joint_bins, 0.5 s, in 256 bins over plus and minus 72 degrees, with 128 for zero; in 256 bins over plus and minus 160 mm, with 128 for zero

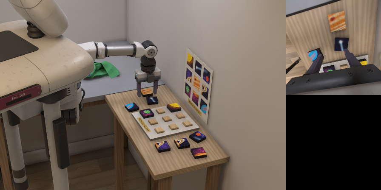R joints -57 96 97 81 83 85 -92, 805 171 64, -1 0 -100, 93 -37 -1, 69. Torso joints 606. Camera -448 -1127 1126, 59 62 -51, 73 -68 2

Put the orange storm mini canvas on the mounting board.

143 123 130 85 128 130 158 160 128
